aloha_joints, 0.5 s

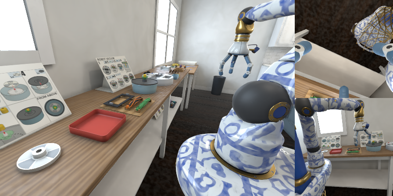R joints -30 -42 -84 99 -42 87 -140, 76 -405 251, 0 0 -100, 0 100 0, 105, tips 0 -64 147, 51 29 147, -51 29 147. Torso joints 540. Base. Camera 189 397 360, 38 -85 -36, -91 -42 4
[-0.516, -0.728, -1.470, 1.735, -0.726, 1.513, -2.442, 0.74, 0.000, -0.064, 0.147, 0.051, 0.029, 0.147, -0.051, 0.029, 0.147, 0.540, 0.000, 0.000, 0.000]

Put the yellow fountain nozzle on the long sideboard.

[-0.520, -0.729, -1.473, 1.732, -0.727, 1.514, -2.442, 0.48, 0.000, -0.048, 0.147, 0.032, 0.018, 0.147, -0.032, 0.018, 0.147, 0.540, 0.029, -0.030, 0.006]
